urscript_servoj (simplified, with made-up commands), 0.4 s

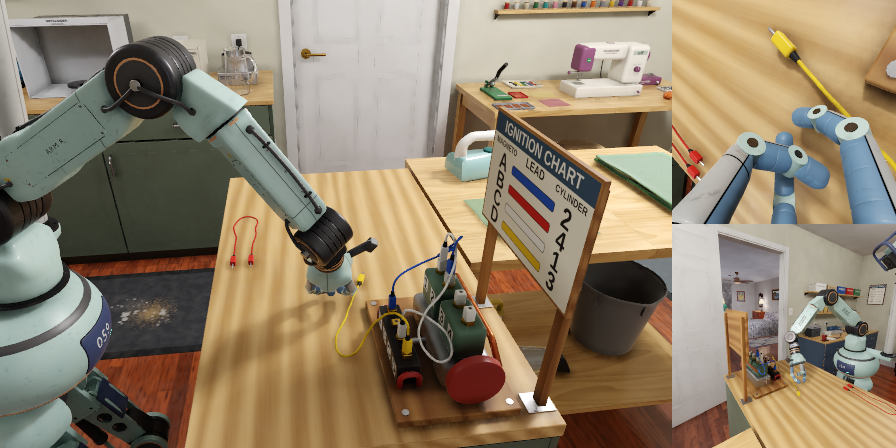R joints 13 43 92 50 51 52, 549 16 895, 12 56 -82, -17 -80 -57, 26, tips 0 28 103, 15 9 146, -15 9 147. Torso joints 292. Base. Camera 452 -806 1514, 11 86 -50, 99 -13 -1
servoj([0.2282, 0.7563, 1.6132, 0.8783, 0.8852, 0.9051])
rq_move(209)
set_thumb([0.000, 0.028, 0.103])
set_index([0.015, 0.009, 0.146])
set_middle([-0.015, 0.009, 0.147])
set_torso([0.292])
set_base([0.000, 0.000, 0.0000])

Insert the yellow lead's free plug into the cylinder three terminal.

servoj([0.1910, 0.7192, 1.6180, 0.9718, 0.7615, 1.0861])
set_index([0.015, 0.008, 0.147])
set_middle([-0.015, 0.008, 0.146])
